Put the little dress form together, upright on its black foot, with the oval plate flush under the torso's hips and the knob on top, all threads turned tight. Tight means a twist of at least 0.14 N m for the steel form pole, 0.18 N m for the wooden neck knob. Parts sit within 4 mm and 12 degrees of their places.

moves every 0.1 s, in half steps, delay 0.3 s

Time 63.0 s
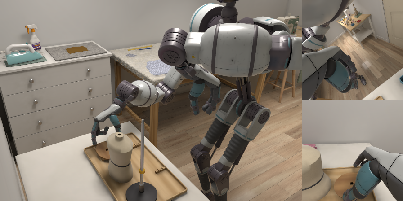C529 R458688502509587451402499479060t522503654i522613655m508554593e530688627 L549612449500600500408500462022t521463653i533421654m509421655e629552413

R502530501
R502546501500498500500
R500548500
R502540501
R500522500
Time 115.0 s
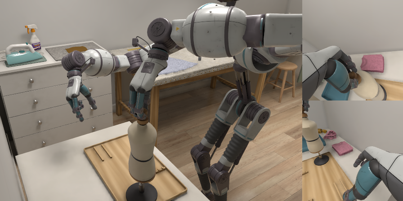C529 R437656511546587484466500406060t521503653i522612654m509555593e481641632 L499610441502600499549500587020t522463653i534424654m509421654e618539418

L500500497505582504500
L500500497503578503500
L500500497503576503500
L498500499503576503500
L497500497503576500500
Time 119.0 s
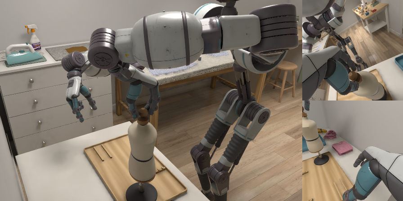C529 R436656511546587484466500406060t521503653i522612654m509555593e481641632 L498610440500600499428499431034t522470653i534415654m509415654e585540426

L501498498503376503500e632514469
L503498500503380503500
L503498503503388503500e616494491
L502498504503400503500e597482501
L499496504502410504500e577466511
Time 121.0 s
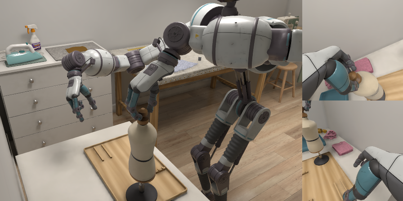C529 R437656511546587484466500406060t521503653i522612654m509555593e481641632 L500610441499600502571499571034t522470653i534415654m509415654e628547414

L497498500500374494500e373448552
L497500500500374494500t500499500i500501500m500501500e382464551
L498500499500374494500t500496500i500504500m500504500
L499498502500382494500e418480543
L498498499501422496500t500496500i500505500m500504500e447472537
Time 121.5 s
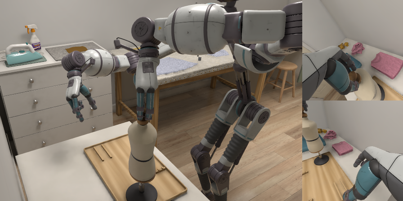C529 R436656511546587484466500406060t521503653i522612654m509555593e481641632 L499610441498600501477498597034t522470653i534415654m509415654e599535423

Lt500496500i500505500m500504500
L502498501500494497500i500505500m500499500
L503500503t500497500i500499500m500499500
Lt500499499i499502499m500502499
L499500502500526500500t500492498i499505499m500506499
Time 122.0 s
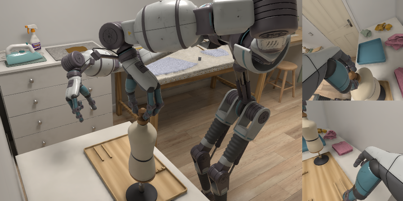C529 R436656511546587484466500406060t521503653i522612654m509555593e481641632 L498610440499600500415499553025t522465653i534420655m509418655e583530431

L500500500500572500500t501487496i499509497m500509497e541492486
L503500503500610503500t500489497i499508498m500506498
L503500503500626503500t500488497i499508498m500506498e590500466
L503500503500626503500t500486497m499507498
L502500501499626502500t501485496i498509497e620526455
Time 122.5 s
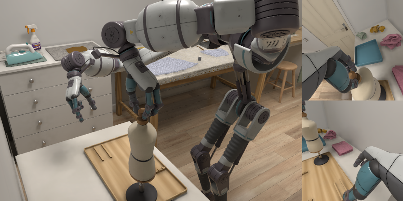C529 R436657511547587484466500406060t521503653i522612654m509555593e481641632 L498610440500600500427500569022t522463653i534421655m509420654e585530431

L502500501500624503500
L502502501500620503500e631558455
L503500500500614506500
L503500500502606504500
L501502498502598504500
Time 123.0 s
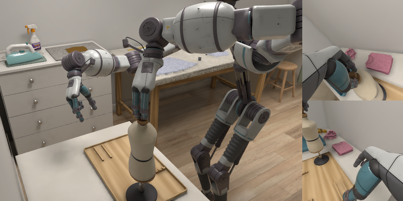C529 R437657511547587484466500406060t521503653i522612654m509555593e481642632 L499610441502600500526500597020t522462653i534422654m508420654e610534421

L501500498502590504500
L501500498502584504500
L500500497503580503500e533562486
L500500497503578503500
L500500494503576503500
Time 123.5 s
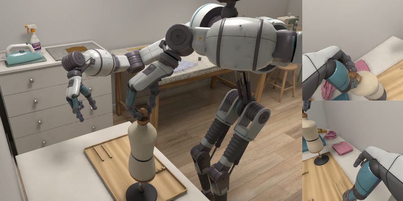C529 R437656511546587484466500406060t521503653i522612654m509555593e481642632 L500610441501600499592499540020t522462653i533422654m508420654e634550414

L500500497503576503500t500486496i499508498m500507497
L498500499502576501500
L498500499502578501500e462502499
L497500497502580501500
L498500496500584500500
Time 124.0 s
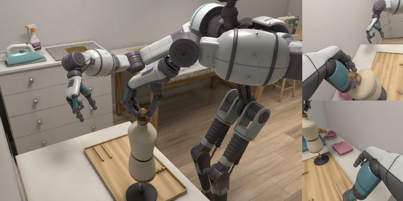C529 R437656511546587484466500406060t521503653i522612654m509555593e481641632 L500610441500600499596499474020t522462653i534422654m508420654e637561411

L497500497500594500500e414500502
L498500499501604498500
L497500500500614497500e379494515
L497500500498620499500e367488523
L496500502498624499500e372476532
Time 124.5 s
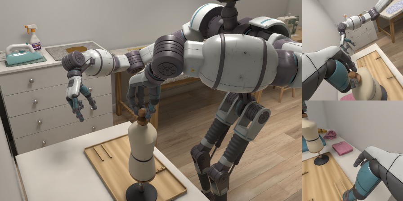C529 R437656511546587484466500406060t521503653i522612654m509555593e481641632 L500610440499600499555500416020t522462653i534422655m508420654e624562411

L497500503498622499500e382476536
L497500503497612497500
L497500503497600497500e420482532
L497500503497594497500e439436540
Re500498500 L499498504496598499500e450394552
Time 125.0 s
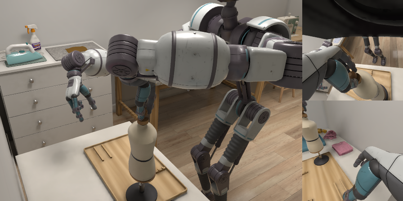C529 R436656511546587484466500406060t521503653i522612654m509555593e481641632 L499610440498600501457500410020t522462653i534422654m508420654e595559417

L499498504494604500500t499487496e459390554
L499498504496582499500t500494498i499504499m500503499e476424540
L500498503497542497500t500499500i500499500m500499500
Lt500501500
L501500496i500499500m500499500
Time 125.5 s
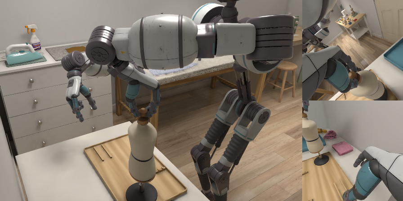C529 R437656511546587484466500406060t521503653i522612654m509555593e481641632 L499610440499600501403499475020t522462653i534422654m508420654e581543427

Li500499500m500499500
Lt500501500i500498500m500498500
Lt500503500i500496500m500496500
Lt500504500m500497500
Li500498500m500499500
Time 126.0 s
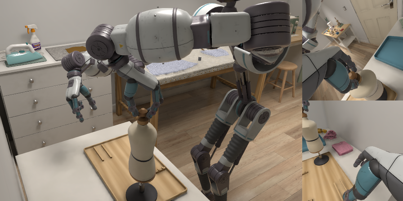C529 R437656510546587484466500406060t521503653i522612654m509555593e481641632 L499610440500600501400500493024t522465653i534421655m508419654e579539429

Lt500501500i500498500m500499500
Lt499501500
Lm501499500
L500500500500470500500
L500500500500424500500e513508490
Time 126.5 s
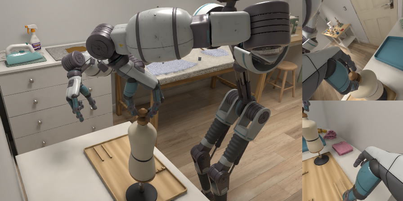C529 R437656511546587484466500406060t521503653i522612654m509555593e481641632 L499610440500600500400500493032t522468653i534417655m508416654e579539429

L500500497500388500500e530506484
L501498496502374501500
L502498494503376500500e574510466
L504502495504380501500
L503500497504382501500
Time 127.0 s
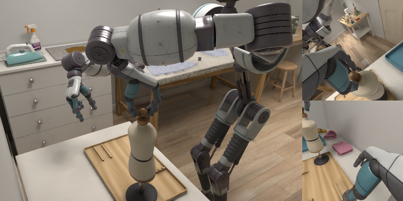C529 R436657511546587484466500406060t521503653i522612654m509555593e481642632 L498610441500600499412500452033t521469653i534415655m509415654e582540428

L503498500504378501500
L503498500504378501500
L503498500503380503500e632504479
L503498500503386503500
L502498504503398503500e602488498
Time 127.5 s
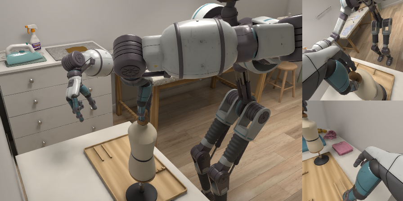C529 R436656511546587484466500406060t521503653i522612654m509555593e481641632 L499610440501600498498498400033t521469653i534415655m509415654e604543419

L500498506503408503500e581476507
L499498504502416504500
L500500503500426503500e552484507
L502500501500434503500e538508499
L502502501502438501500e526522494
